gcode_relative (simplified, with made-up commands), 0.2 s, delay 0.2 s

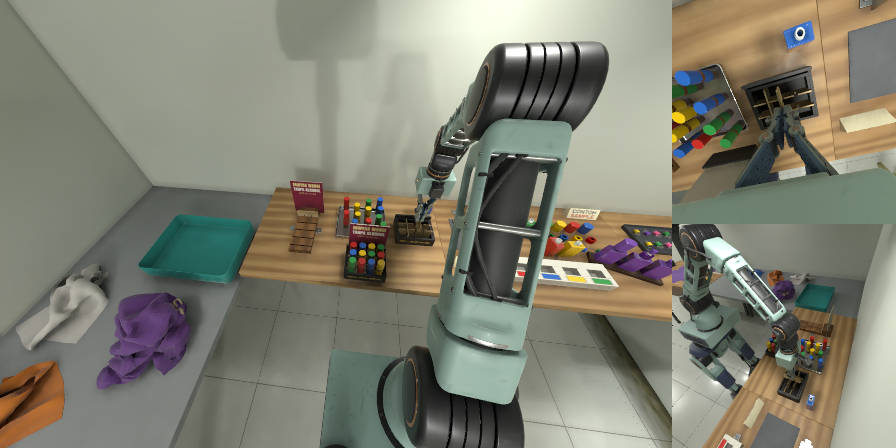R 558 -87 108, 0 0 -100, 1 -100 0, 2. Base. Camera -3 144 680, 65 7 -76, 11 -99 0

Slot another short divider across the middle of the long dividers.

G91 G1 X-0.1 Y-0.2 Z-4.8 A0.0 B0.0 C0.0 S0.0
